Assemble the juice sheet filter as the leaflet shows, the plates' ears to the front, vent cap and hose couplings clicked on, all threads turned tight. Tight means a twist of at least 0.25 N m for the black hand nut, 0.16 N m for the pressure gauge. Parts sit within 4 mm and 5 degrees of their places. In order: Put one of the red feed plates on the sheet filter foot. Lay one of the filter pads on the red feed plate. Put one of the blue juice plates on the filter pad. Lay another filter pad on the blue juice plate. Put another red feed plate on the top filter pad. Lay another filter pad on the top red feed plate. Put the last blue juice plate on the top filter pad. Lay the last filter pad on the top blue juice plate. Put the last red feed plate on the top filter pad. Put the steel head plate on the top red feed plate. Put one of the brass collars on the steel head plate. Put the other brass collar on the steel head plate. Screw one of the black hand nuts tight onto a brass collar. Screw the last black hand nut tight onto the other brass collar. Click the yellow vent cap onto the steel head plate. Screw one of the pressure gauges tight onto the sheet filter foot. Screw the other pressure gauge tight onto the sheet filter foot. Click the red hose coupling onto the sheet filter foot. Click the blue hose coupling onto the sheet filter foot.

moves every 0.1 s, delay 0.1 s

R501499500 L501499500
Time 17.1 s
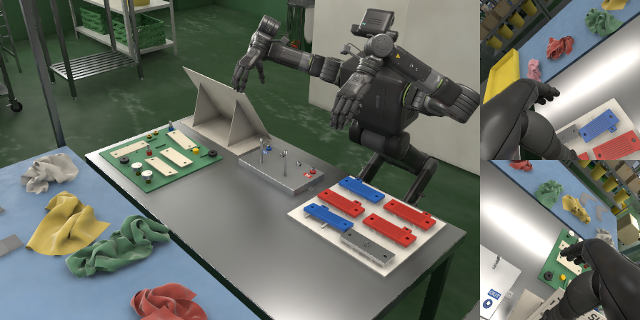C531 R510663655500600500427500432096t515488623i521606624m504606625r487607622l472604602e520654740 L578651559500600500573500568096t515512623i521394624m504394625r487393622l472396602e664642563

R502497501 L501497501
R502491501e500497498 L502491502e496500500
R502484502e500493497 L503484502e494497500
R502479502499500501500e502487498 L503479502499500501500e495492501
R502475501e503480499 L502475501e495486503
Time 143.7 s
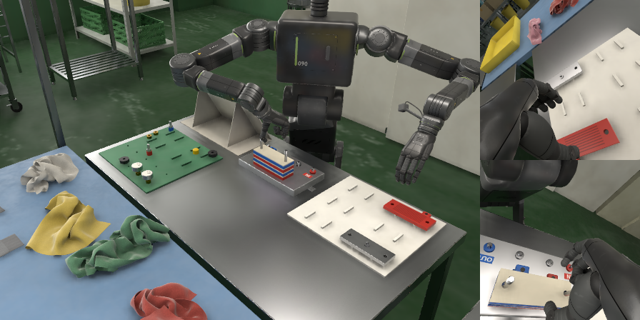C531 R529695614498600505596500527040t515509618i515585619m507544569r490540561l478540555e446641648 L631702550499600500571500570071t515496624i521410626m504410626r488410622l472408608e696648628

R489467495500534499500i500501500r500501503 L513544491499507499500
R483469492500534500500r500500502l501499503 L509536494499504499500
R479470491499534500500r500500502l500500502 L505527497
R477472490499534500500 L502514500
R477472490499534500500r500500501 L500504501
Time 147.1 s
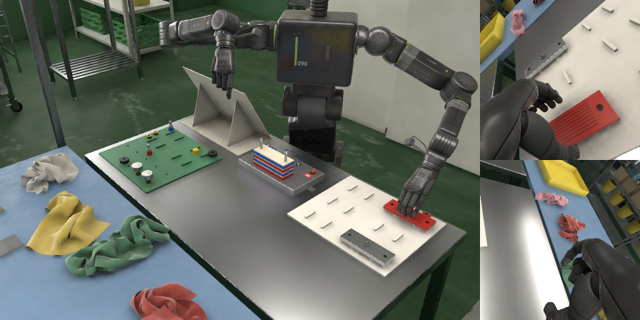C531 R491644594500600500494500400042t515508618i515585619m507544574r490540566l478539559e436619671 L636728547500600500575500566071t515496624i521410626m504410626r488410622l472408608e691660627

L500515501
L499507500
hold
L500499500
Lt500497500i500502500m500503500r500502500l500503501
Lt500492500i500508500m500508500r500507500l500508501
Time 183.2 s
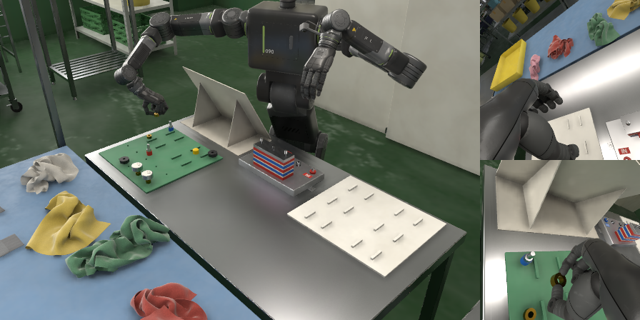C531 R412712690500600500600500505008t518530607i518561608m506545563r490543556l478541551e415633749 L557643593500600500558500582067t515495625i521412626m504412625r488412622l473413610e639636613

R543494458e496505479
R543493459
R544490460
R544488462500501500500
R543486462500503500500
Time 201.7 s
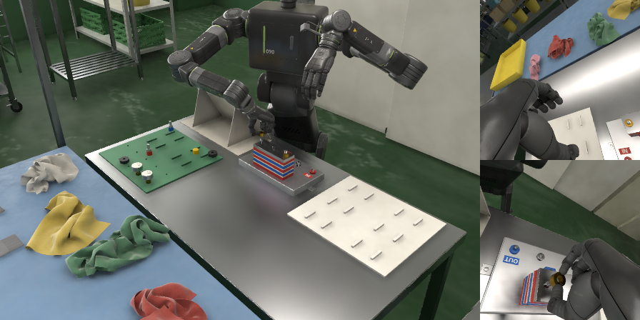C531 R518702626500600500593500536008t518530606i518562608m507545562r490542556l478541551e444648669 L558643592500600500558500582067t515495625i521412626m504412625r488412622l473413610e639636613

R499504502
R500504501
R500504501
R500504501
R499505501
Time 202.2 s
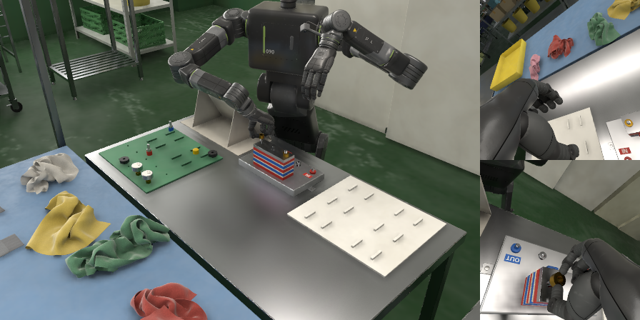C531 R518705626500600500593500536008t518530606i518562608m507545562r490542556l478541551e444650669 L558643592500600500558500582067t515495625i521412626m504412625r488412622l473413610e639636613

R499505501
R499504501
R499504502
R499505502
R499505501
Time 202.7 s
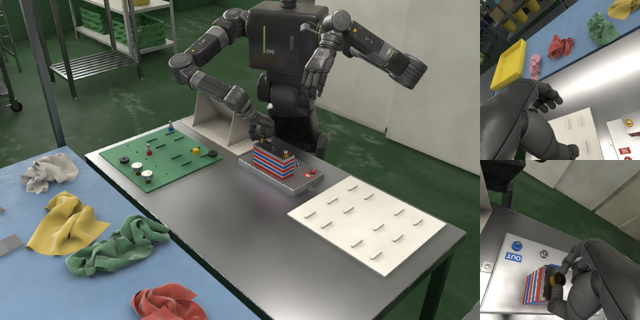C531 R518708626500600500593500536008t518531606i518562608m507545562r490542556l478541551e444651669 L558643592500600500558500582067t515495625i521412626m504412625r488412622l473413610e639636613

R499504501
R499502501
hold
hold
Rt500506497i501490495r500501499
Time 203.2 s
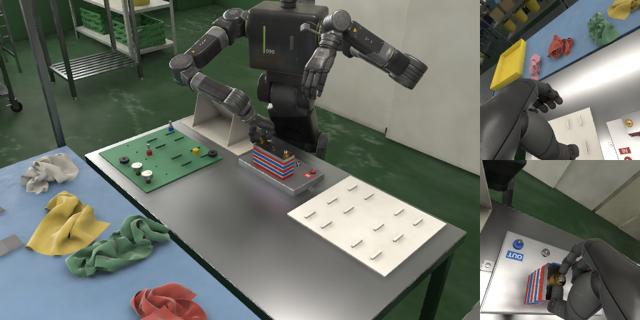C531 R518709626500600500593500536008t518531606i518562608m507545562r490542556l478541551e445652669 L558643592500600500558500582067t515495625i521412626m504412625r488412622l473413610e639636613

Lt500502500i501497500m500499500r500501500
Lt500507501i501491501m500494501r500516496l501504501
Lt500513500i502489501m501488501r501540479l504530497
Lt500514498i502487498m502485500r502545455l507548475
Lt500510498i502491498m502488500r502528452l504539454
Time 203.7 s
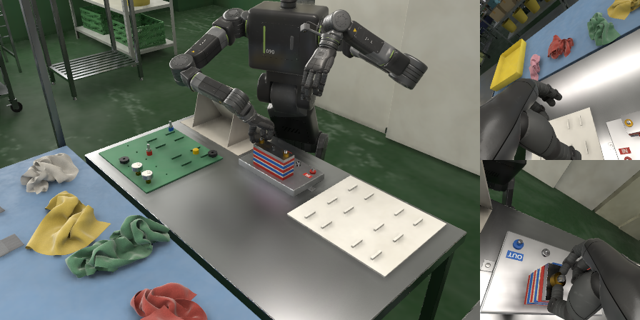C531 R518709626500600500593500536008t518531606i518562608m507545562r490543556l478541551e445652669 L558643592500600500558500582092t515507625i523400626m505401626r489452599l477446605e639636613

Lm501493499r501507468l501514457
Lr501500488l499500476
Lr500499497l501499494
Rt500504498i501492496 Lr500500499l501500497
Rt500501499i500497499 Lr500500499
Rt500499500i500501500
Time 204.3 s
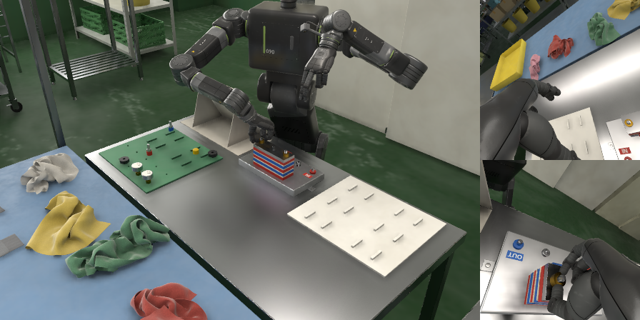C531 R518709626500600500593500536008t518531606i518562608m507545562r490543556l478541551e445652669 L558643592500600500558500582096t515512623i524394624m506394625r490460567l479461561e639636613

Rt500498500 Ll500500499
Rt500498500i500502500
Rt500497500i500502499
Rt499495500i499505499m500500502r500499501l500499501
Rt499497500m500499506r500499502l501497503
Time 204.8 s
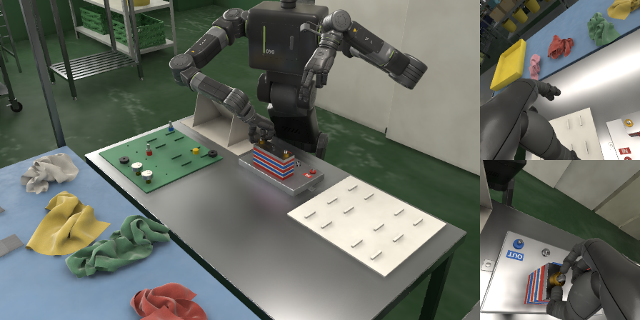C531 R518709626500600500593500536014t518526606i517566608m507545563r490542556l478541551e445652669 L558643592500600500558500582096t515512623i524394624m506394625r490460566l479461560e639636613

Rm500498507r500498506l500499504
Rm500499507r500499504l500499503
R500496502m500500506l501500505
R500482502500501500500r500500505e496488498
R500465501500504500500l501500504e492480499 L497500503t500493501i500506501m500503500
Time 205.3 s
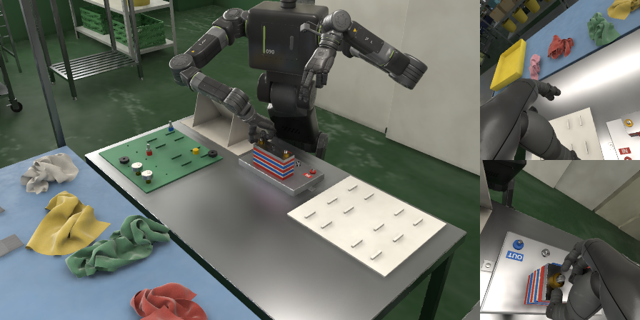C531 R518707626500600500593500536016t517525606i517569608m507543573r490541562l479539557e444650669 L558643592500600500558500582096t515512623i524394624m506394625r490460566l479461560e639636613

R499455501500516500500r500500504e484476505 L487507510t500487501i500511501m500509500
R497454502500528500500l500500501 L475517518500502500500t500485501i500514501m500513500
R484458505500535500500 L465524524500511500500t500487500i500512500m500512500
R471464509500535499500 L460527526500520500500t500487500i500512500m500512500
R463468510500536499500 L458529528500527500500t500493500i500511500m500512500
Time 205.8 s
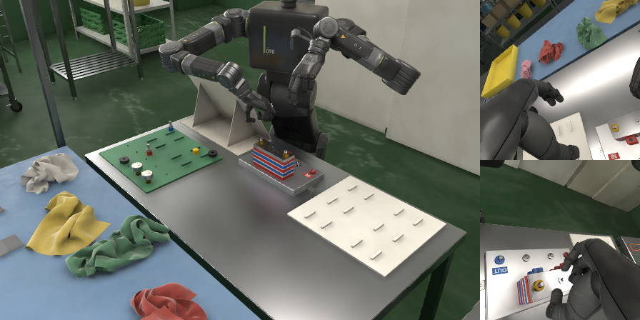C531 R513686627500600500600500490016t517525606i517569608m507543574r490540566l479539560e431638678 L545652600500600501569500573066t515492624i524413625m506410625r490460566l479461560e630641610

R462471511500536500500e467476543 L459529528499529500500t500493500i500505500m500512500
R462472511500536500500e472476543 L460529528500530500500i500504500m500505500
R462472510500535500500e477477542 L461529527500530501500t500499500i500501500m500499500
R461473510500536500500 L460530527500531501500t500493499i500506499m500503499r500500499l500499499
R461473510500536500500 L460530527500530501500t500499500i500501500m500502500r499500500
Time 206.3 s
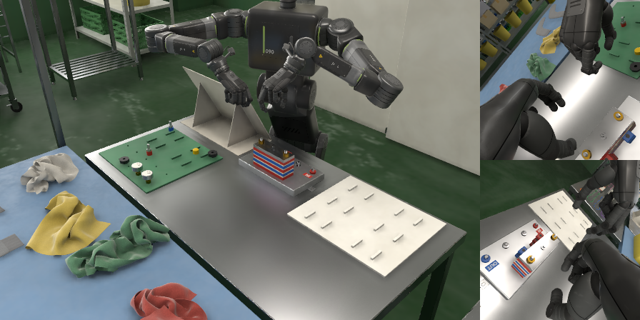C531 R493671632500600499574500433016t517525606i517569608m507543574r490540566l479539560e417627700 L524668614501600500596499528051t515485624i524421625m506419625r490460566l479461560e617652608

R461473511501536500500 L460531527500530501500t500494500i500503500m500504500r500500499
R462473511501536500500 L461530526500530501500t500502500i500499500m500500501r500500501l500500501
R462473510500536500500 L461531526500530500500t500502500i500499500
R462473510500536500500 L461531526500530500500
R461473510500536500500 L461531526500530501500
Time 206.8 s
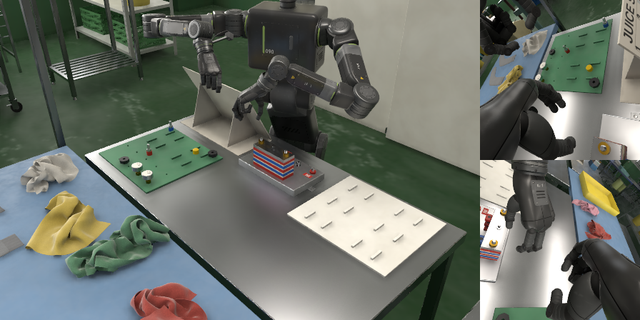C531 R472658637500600499519499402016t517525606i517569608m507543574r490540566l479539560e413620717 L503684627501600500597499474048t515484624i524421625m506421626r490460566l478461560e597661608

R461473510501535500500 L462531526500530501500
R463474510501528500500e500488516 L463531526500530501500
R465474509501521500500e500489517 L463532525500530501500
R470478508501512501500e499493518 L464534525500530501500
R476482507 L465534524500529501500
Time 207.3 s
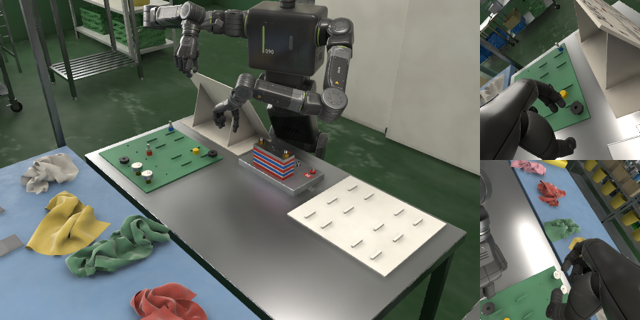C531 R453646642501600500474500403016t517525606i517569608m507543574r490540566l479539560e412616727 L483702640501600500570500428049t515485624i524421625m506421626r490460566l478461560e573666615

R487489504 L468533522500520501500
L473531519499511501500e466502518
L482528514499504501500e478498511
L488522508e486495505
L495512503e493496502
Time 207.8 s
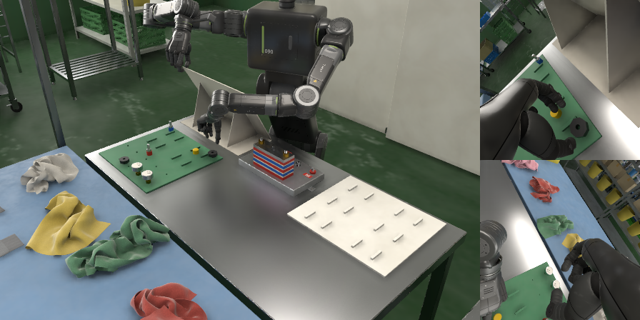C531 R449643642500600500474500403016t517525606i517569608m507543574r490540566l479539560e412615729 L470717648501600500554500416049t515485624i524421625m506421626r490460566l478461560e557666622

hold
L501499501
R501499501
hold
hold
hold
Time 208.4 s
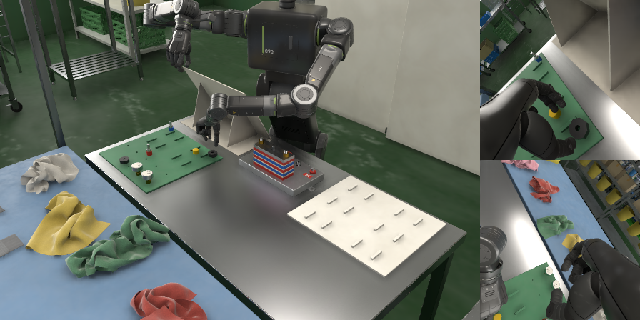C531 R449643642500600500474500403016t517525606i517569608m507543574r490540566l479539560e412615729 L469719649500600500554500416049t515485624i524421625m506421626r490460566l478461560e556666622

R503499500 L502498500
R504499500
hold
R502498500
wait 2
L501510501e498500501
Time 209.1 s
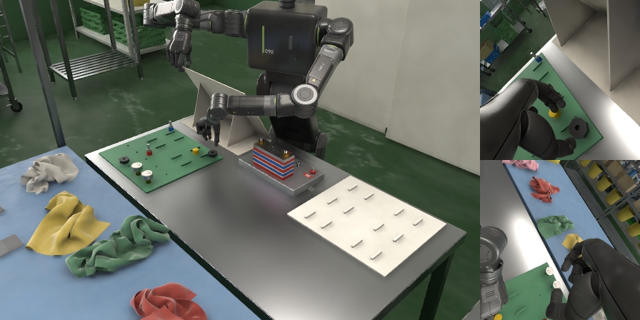C531 R449643642500600500474500403016t517525606i517569608m507543574r490540566l479539560e412615728 L469718649500600500554500416049t515485624i524421625m506421626r490460566l478461560e556666622

L501520501e497500502
L502526500e497504505
L501524500
L502520501
L502515501
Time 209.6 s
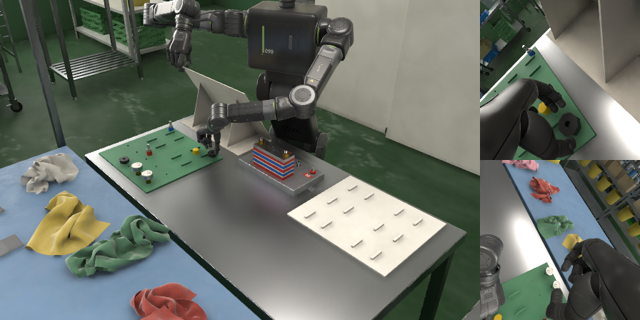C531 R449643642500600500474500403016t517525606i517569608m507543574r490540566l479539560e412615728 L469730649500600500554500416049t515485624i524421625m506421626r490460566l478461560e555668625

L501507500
L501502500
hold
Lt500497500i500503500m500503500
Lt500492500i500508500m500509500
Lt500488500i500512500m500513500
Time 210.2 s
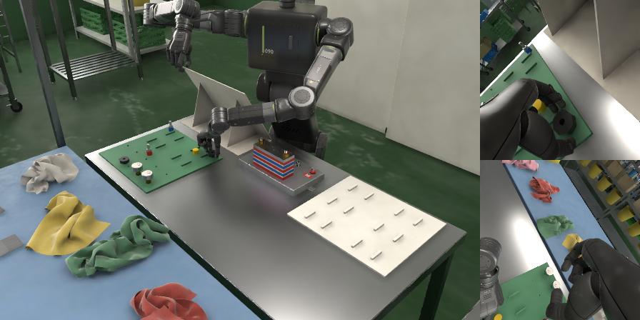C531 R449643642500600500474500403016t517525606i517569608m507543574r490540566l479539560e412615728 L469732649500600500554500416040t515480624i524427625m506423626r490460566l478461560e555669626

Lt500489500i500512500m500500499
Lt500500499i500499500m500503498r500500499l501500499
R502499500 Lt501492498i499501499m500507497r500500498l501500498
Lt502484496i498506498m500512497r500500497l501500497
Lt501488497i499507498m500507498r500500497
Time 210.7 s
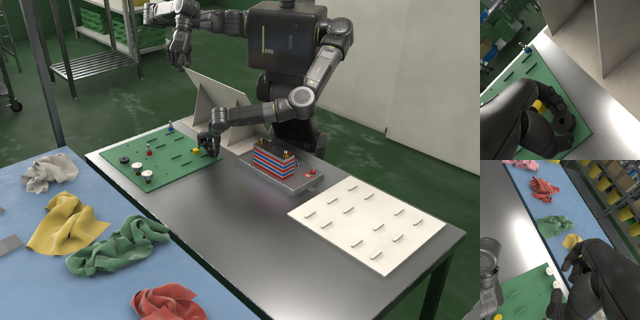C531 R449643642500600500474500403016t517525606i517569608m507543574r490540566l479539560e412615728 L469732649500600500554500416032t515476624i523429625m506428625r490460565l479461558e555669626

Lt501487497i499510498m500508498r500500497l501500497
Lt501486497i499511498r500500497
L501498501i499510498r500500497l500500498
L501492501t501484497r500500497l500500498
L501485500t501483496l500500498
L501476500r500499497l500499498
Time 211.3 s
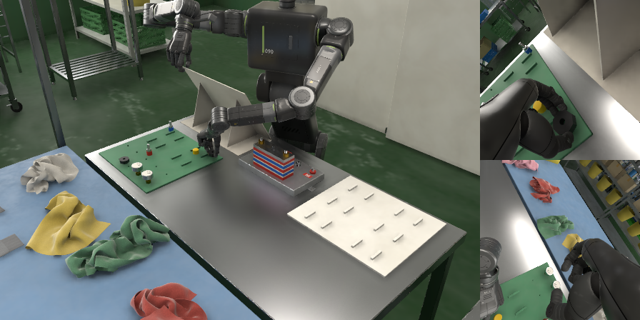C531 R449643642500600500474500403016t517525606i517569608m507543574r490540566l479539560e412615728 L469730649500600500554500416031t515476624i524430625m506430625r490460560l479460554e556668625

L501472500i499510498m500507498l500499498e500483488
L501473500t502482496m500508498e499479486
L501478500t502482495r500499499l500499499e498483490
L501487501t502481495i499511497l500499499e499492496
Lr499499499
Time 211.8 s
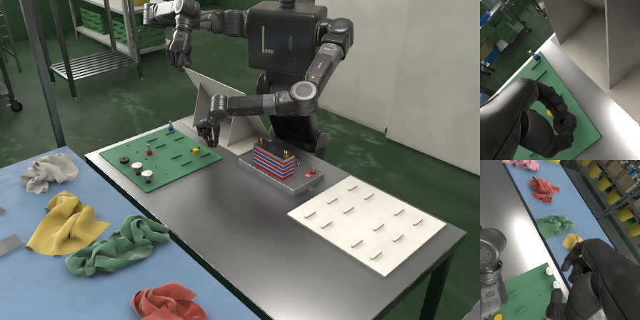C531 R449643642500600500474500403016t517525606i517569608m507543574r490540566l479539560e412615728 L469719649500600500554500416031t515476624i524430626m506430625r490459557l478459552e556661619

hold
Lt502480495i498511497m499509497r500499499
hold
L505491496500497500500t502479494i498512497
L512478489500490500500m500509497
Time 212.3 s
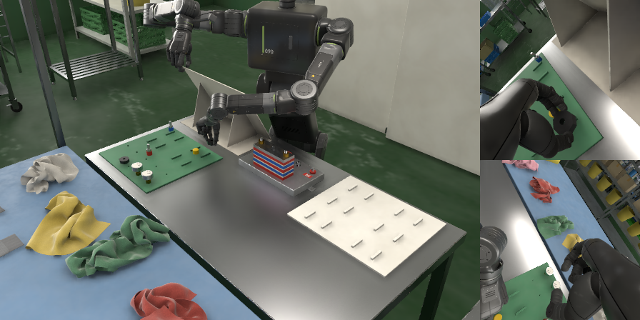C531 R449643642500600500474500403016t517525606i517569608m507543574r490540566l479539560e412615728 L469718649500600500554500416031t515476624i524430625m506430625r490458556l478458551e557660619

L521468479500481500500
L529466471500474500500
L534467466500469500500
L537469464500467500500e554480477
L538472465500467500500e553481483
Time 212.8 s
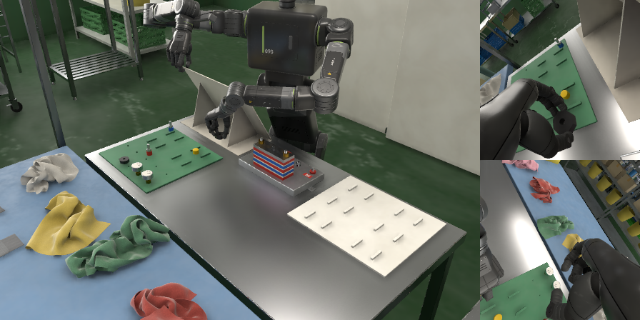C531 R450643642500600500474500403016t517525606i517569608m507543574r490540566l479539560e412615728 L482703635500600500583500445031t515476624i524430625m506430625r490458556l478458551e580653606

L540473464500467500500e553482488
L542476467501467500500
L546481471501467500500
L551485474500468500500
L554489476500469499500
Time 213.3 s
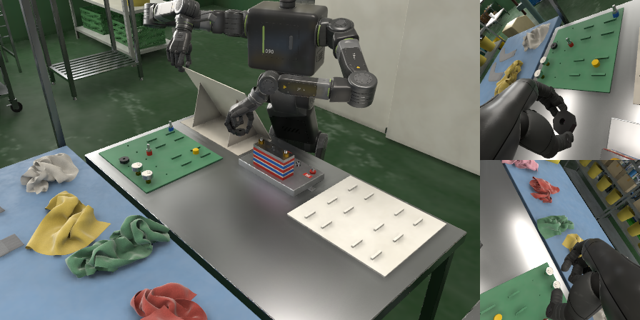C531 R449643642500600500474500403016t517525606i517569608m507543574r490540566l479539560e412615729 L504691618499600500600501500031t515476624i524430625m506430625r490458556l478458551e608646604

L555493477500476499500
L555496477500487499500
L552501478
L548506480e547487520
L537513484e535490517
